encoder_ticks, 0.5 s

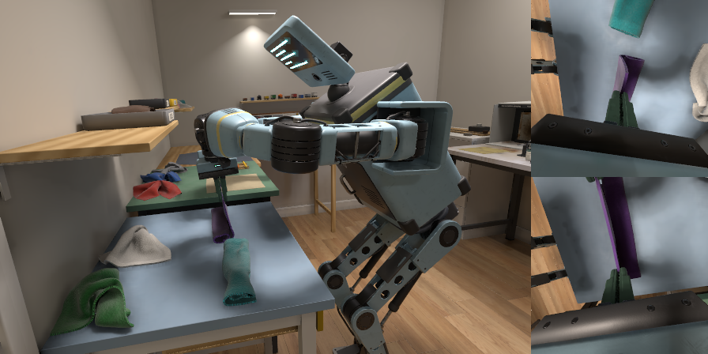R joints 120 27 -79 91 -83 90 -26, 539 -78 883, -7 22 -97, 100 0 -7, 3. L joints 126 24 -87 88 99 -91 -25, 538 75 883, -8 -11 -99, 100 0 -8, 2. Torso joints 311. Base. Camera 566 949 1162, -17 -95 -25, -98 19 -5
3415,2360,1153,3080,1100,3077,1755,3,3484,2323,1063,3055,3177,1014,1762,2,311,0,0,2048

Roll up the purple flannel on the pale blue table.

3392,2308,1143,2935,1107,3087,1664,5,3450,2271,1057,2908,3179,1002,1668,0,311,0,0,2048
